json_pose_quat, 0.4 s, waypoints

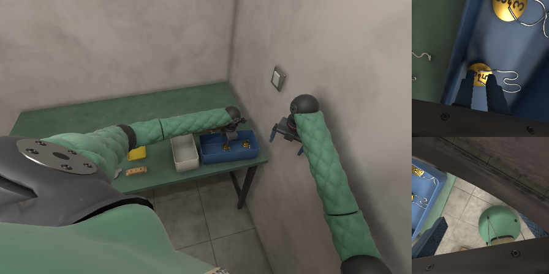R 736 77 248, 0 0 -100, 0 -100 0, 110. L 760 352 44, 0 0 -100, -63 -77 0, 20. Camera 129 50 901, 53 38 -76, 58 -82 0
{"right": {"position": [0.736, 0.077, 0.248], "rotation": [0.000, 1.000, 0.000, -0.001], "gripper": 0.110}, "left": {"position": [0.760, 0.352, 0.044], "rotation": [0.001, -0.942, 0.336, 0.001], "gripper": 0.020}}

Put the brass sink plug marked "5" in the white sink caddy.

{"right": {"rotation": [0.000, 1.000, 0.000, 0.000]}, "left": {"position": [0.761, 0.352, 0.031], "rotation": [0.002, -0.941, 0.338, 0.000]}}
